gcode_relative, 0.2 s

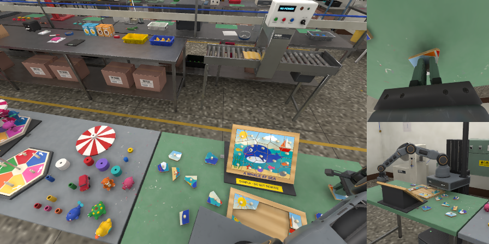R 506 -380 55, 0 0 -100, 99 11 0, 11. Base. Camera 14 196 776, 63 26 -74, 38 -92 0

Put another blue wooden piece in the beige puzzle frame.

G91 G1 X-12.5 Y14.5 Z16.5 A-0.3 B0.3 C-15.1 S0.0
